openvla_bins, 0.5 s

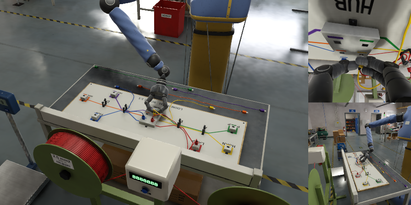R 4 62 1651, -22 97 -14, 96 18 -23, 0, tips 0 -13 161, 15 -1 157, -15 16 162. Base. Camera 1184, 0 -76 -64

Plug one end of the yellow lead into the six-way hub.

122 130 128 124 125 135 0 128 129 128 128 128 128 128 128 128 128 128 128
